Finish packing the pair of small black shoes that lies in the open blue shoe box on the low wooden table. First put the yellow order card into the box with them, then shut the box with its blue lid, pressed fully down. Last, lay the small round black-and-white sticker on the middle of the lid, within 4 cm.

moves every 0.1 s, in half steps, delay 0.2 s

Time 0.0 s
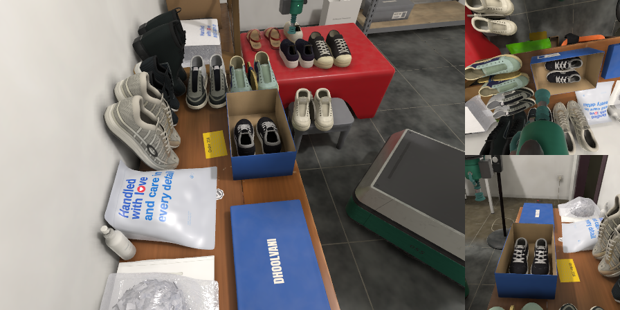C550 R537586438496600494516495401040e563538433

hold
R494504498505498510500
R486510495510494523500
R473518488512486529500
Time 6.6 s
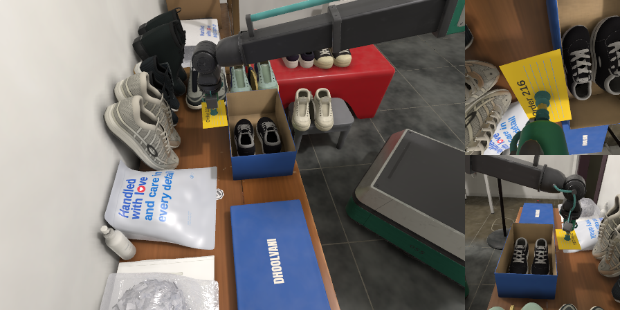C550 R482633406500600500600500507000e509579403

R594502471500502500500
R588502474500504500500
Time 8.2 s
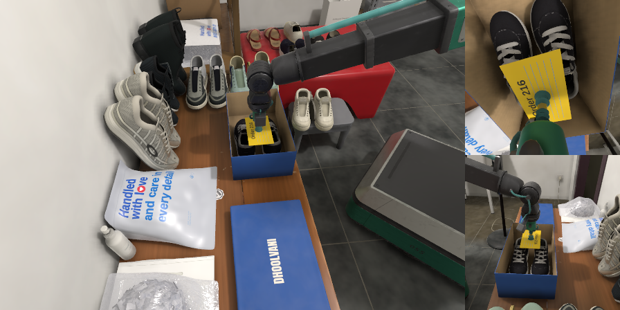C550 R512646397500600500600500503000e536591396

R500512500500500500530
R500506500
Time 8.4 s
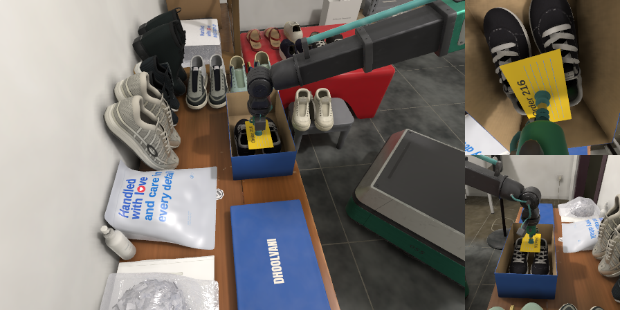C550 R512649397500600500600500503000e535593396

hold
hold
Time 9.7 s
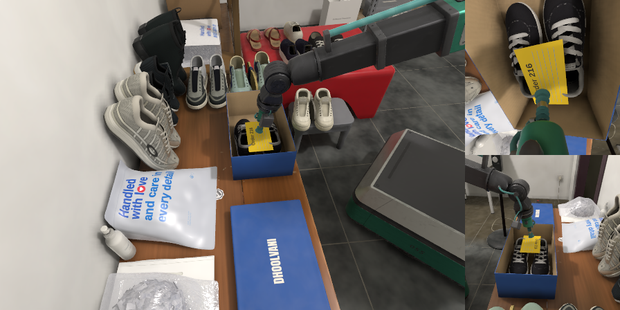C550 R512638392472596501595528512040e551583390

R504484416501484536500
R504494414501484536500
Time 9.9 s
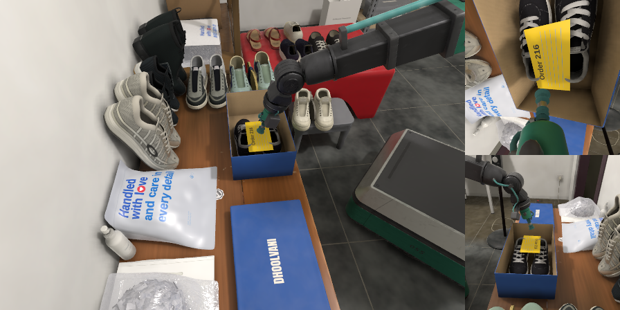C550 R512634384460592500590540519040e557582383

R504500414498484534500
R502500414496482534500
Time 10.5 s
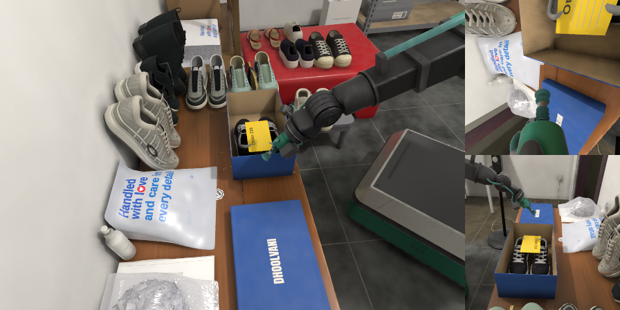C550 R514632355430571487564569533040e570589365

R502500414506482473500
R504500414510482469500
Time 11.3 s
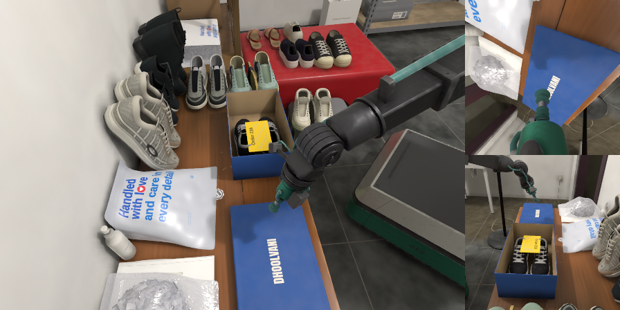C550 R515633316465592484573538557040e553582331

R502552446516486471500
R500550470518488469500
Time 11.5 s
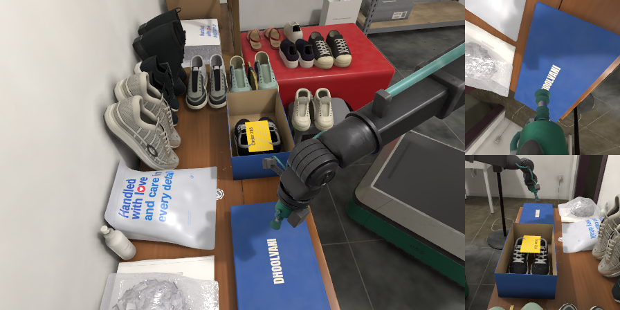C550 R515635308476597489572525564040e547583322

R501536488516492469500
R502518498509496479500
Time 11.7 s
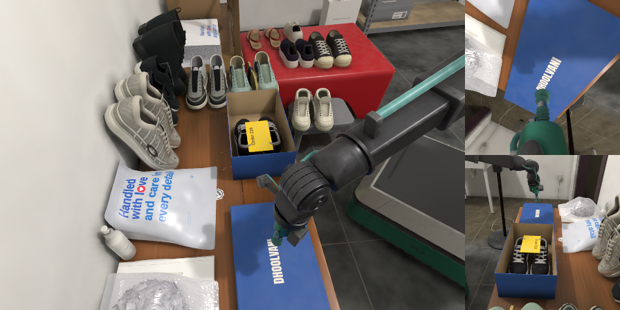C550 R515642302488599494571513569040e541588315

R500506500
hold
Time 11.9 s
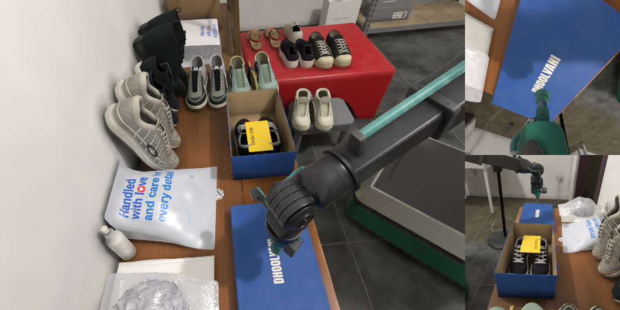C550 R516645302499600499570501571040e537590313

hold
R500526502
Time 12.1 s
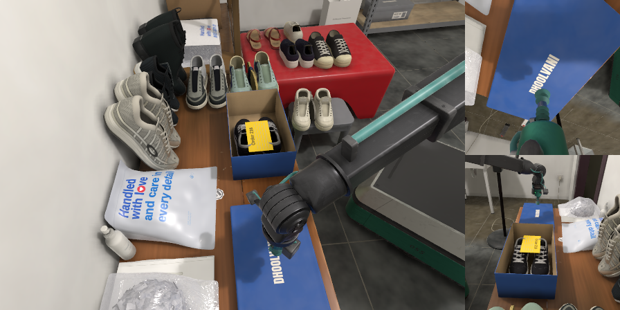C550 R516645302500600500570500572040e537590313

R500550502502500500460
R500560500
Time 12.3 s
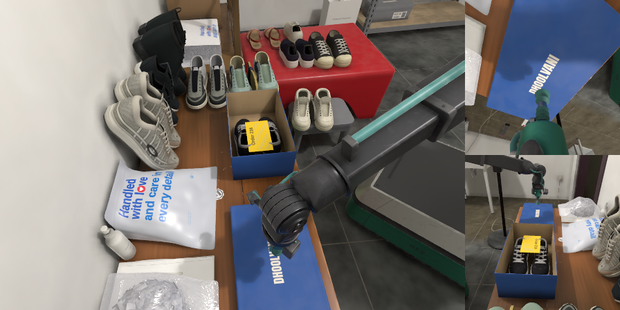C550 R516646302500600500570500572040e537592313

R500556500
R500544500
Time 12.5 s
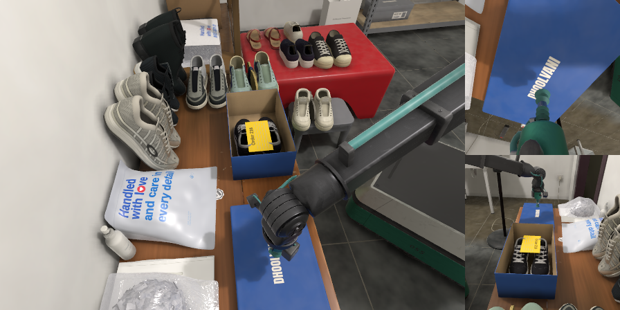C550 R516652302500600501570499572040e537598313

R498526500
R500518500
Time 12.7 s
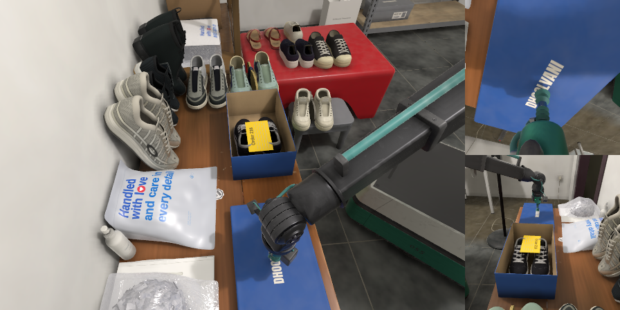C550 R516658302500600501570499572000e536602313

R500514502
R500510500
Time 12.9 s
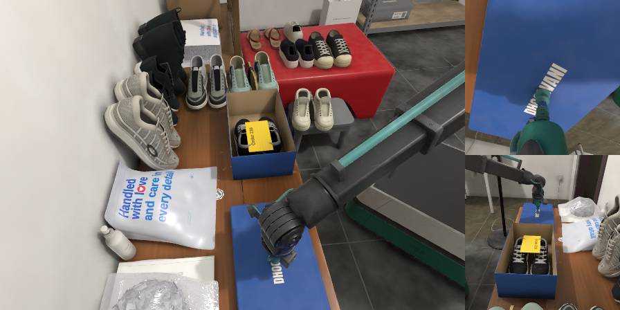C550 R515661302500600501570499572000e536604313

hold
hold
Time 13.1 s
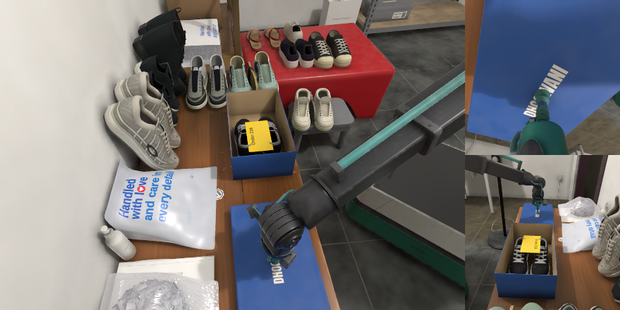C550 R516661302500600500570500572000e536604313

R501484508
R499456516
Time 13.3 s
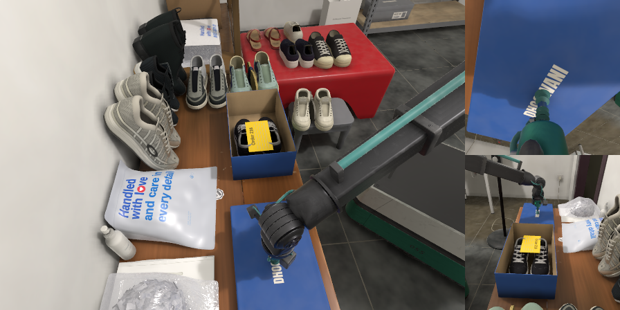C550 R516661302500600500570500572000e536604313

R500424522
R500408526
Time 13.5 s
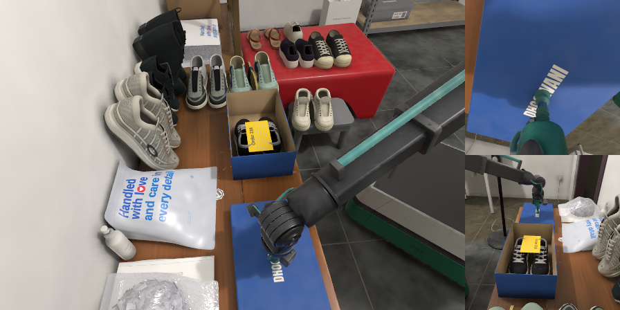C550 R515657304500600501570499572000e536600314

R499402538
R500408550
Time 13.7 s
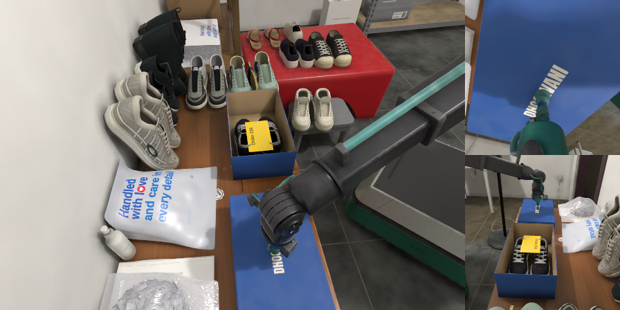C550 R515647306500600500570499572000e537591317

R499422566
R498442578
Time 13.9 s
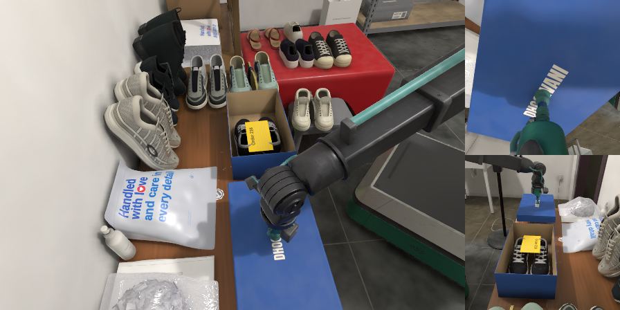C550 R515636312500600500570500572000e537582322

R497460594
R497480602
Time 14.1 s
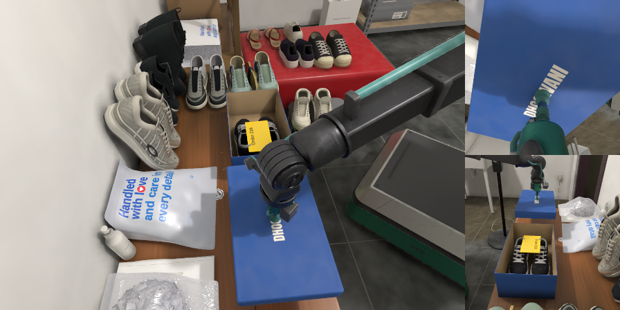C550 R515630320500600500570500572000e537576330

R495492603
R495498605
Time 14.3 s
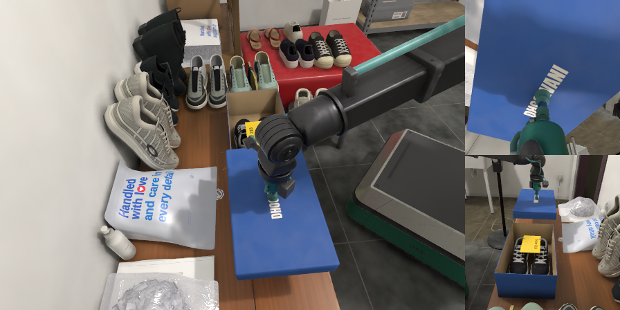C550 R515628329500600500570500572000e538575335

R497500602
R497500604
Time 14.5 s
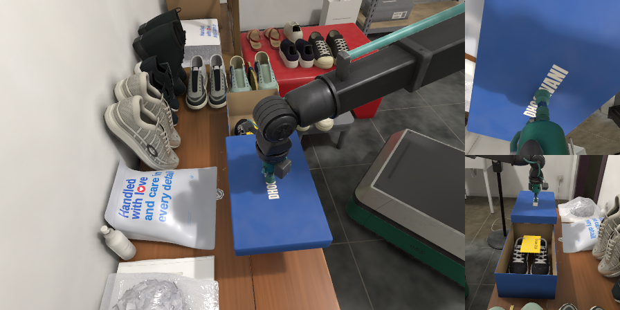C550 R514627343500600500570500572000e538574350

R495500605
R496500607
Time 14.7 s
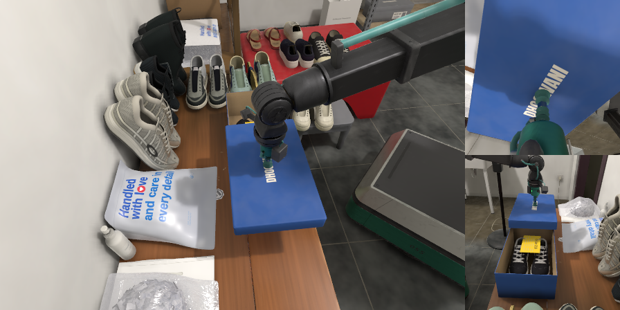C550 R514627355500600500570500572000e538574360

R497500602
R497500604
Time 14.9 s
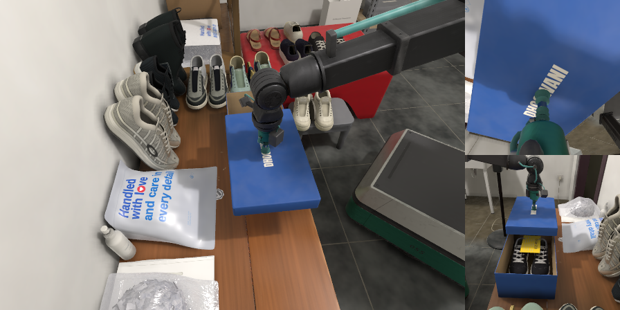C550 R513627366500600500570500572000e537574370

R495500605
R496500607500502500500
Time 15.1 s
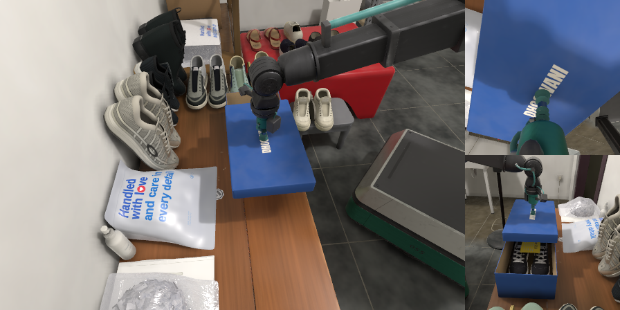C550 R513627378500600500570500572000e537574380

R497500602
R497500594
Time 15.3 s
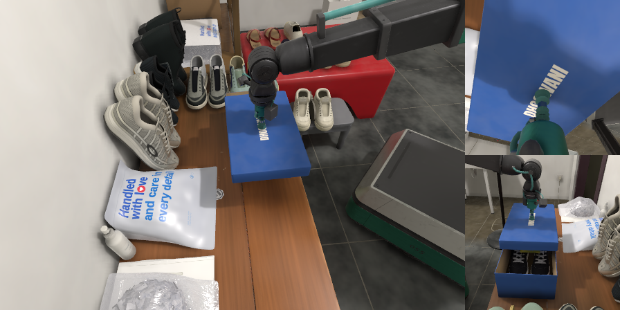C550 R512627390500600500570500571000e537574390

R497506576
R498510552
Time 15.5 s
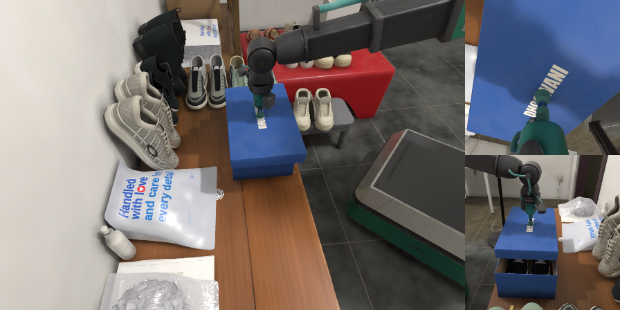C550 R512627400500600500570500571000e536574399

R500508526
hold
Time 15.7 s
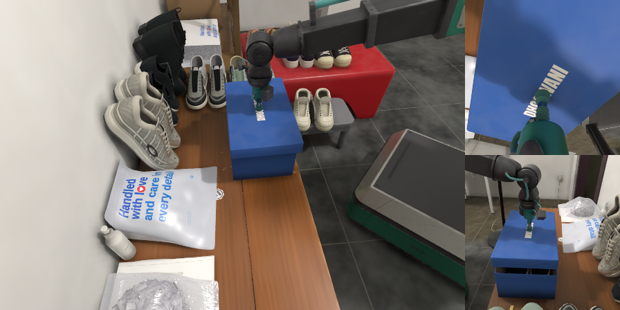C550 R512628406500600500570500571000e536575404

hold
hold
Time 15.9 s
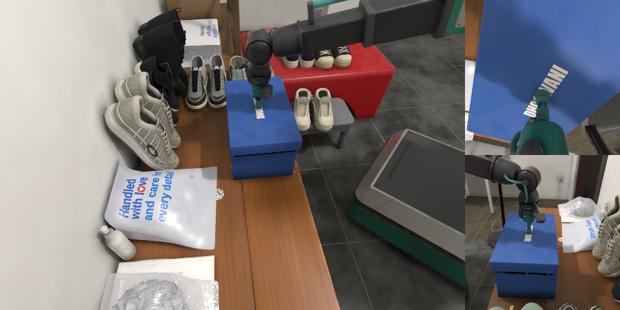C550 R512629408500600500570500571000e536575405

R500500496502500506500
R500502496505500510500
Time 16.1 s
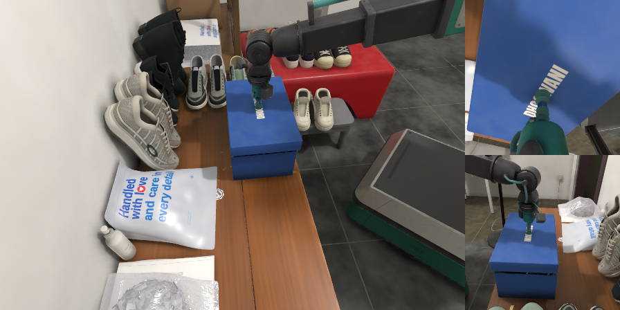C550 R512629408500600500570500571000e536575405

R502510496
R500516500
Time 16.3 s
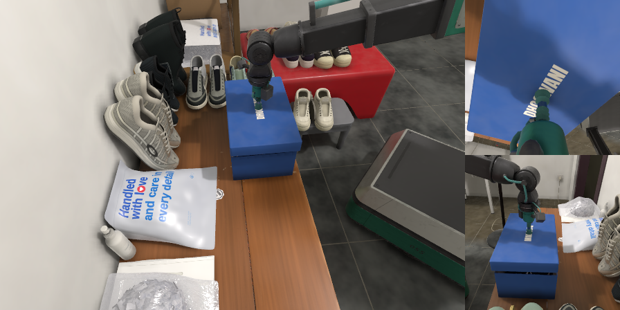C550 R512629407497600502570501571000e538575404

R494512504500500502500
R491506509
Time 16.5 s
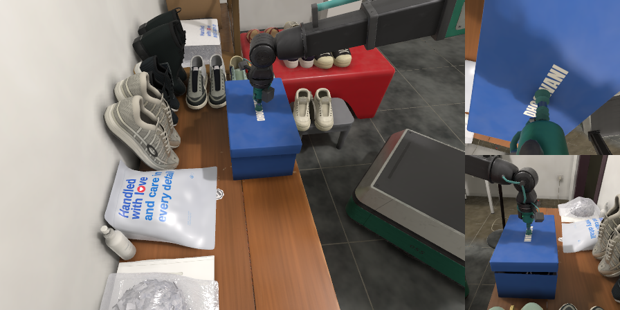C550 R512631407496600502570501571000e538577404

R492508507498500496500
R494512504497500492500
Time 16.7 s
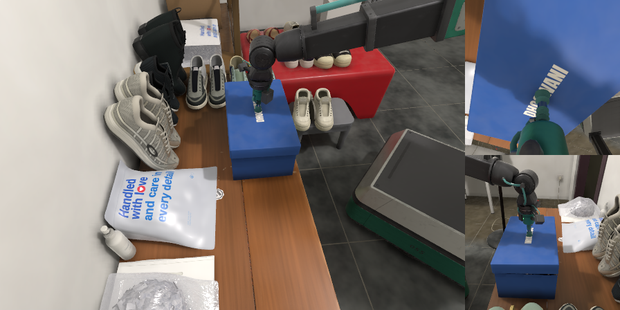C550 R511632408495600502570502571000e538578404

R496514502498500494500
R500512500498500496500
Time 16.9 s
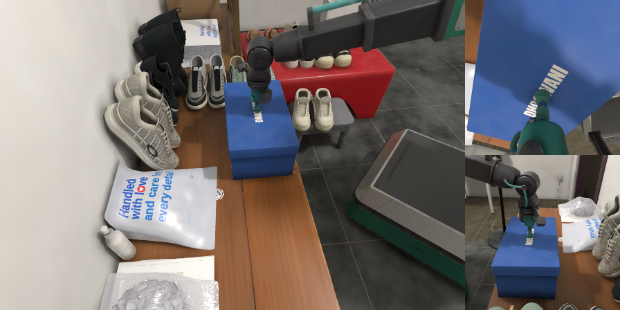C550 R510633408498600501570500571000e536579405

R502508498
hold
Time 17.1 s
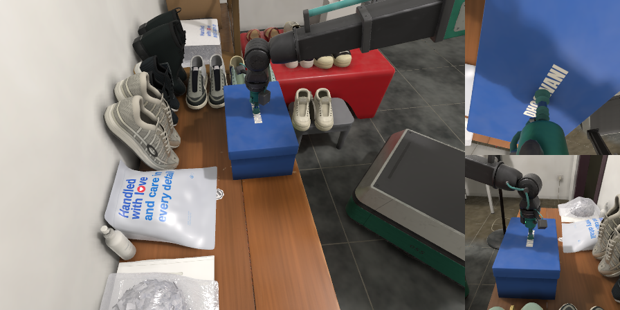C550 R510635408500600500570500571000e535580406

hold
hold
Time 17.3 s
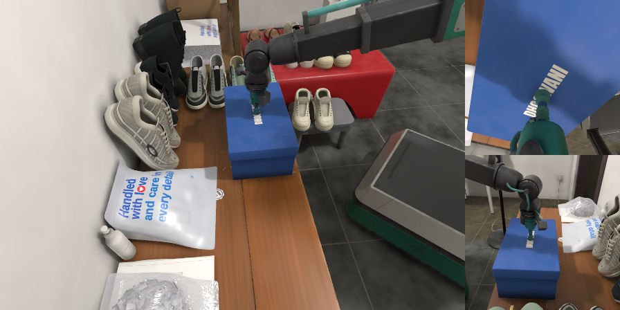C550 R510635408500600500570500571000e535580406

R500508500
R500518500
R500522500
